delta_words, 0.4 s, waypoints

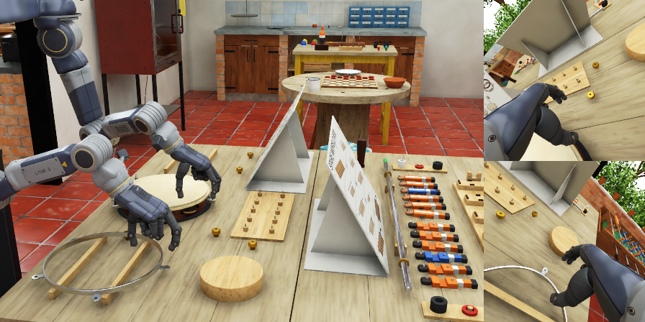R -200 555 1055, -1 100 0, 99 1 -13, 72, tips 15 3 124, 24 90 125, 7 90 125, -10 40 66, -21 39 59. L -126 556 1332, 0 100 0, -100 0 -6, 71, tips 15 -4 124, 23 -90 125, 7 -89 125, -10 -40 66, -21 -39 60. Base. Camera 654, 0 33 94, 100 1 0

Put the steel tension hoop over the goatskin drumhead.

R left 4 up 4 near 106 ccw 9 tipright 1 open 1t500500500i500500500m500500500l500500499 L left 118 up 5 near 87 ccw 10 close 1t500500500i500500500m500500500r500500500l500500500 B500500500
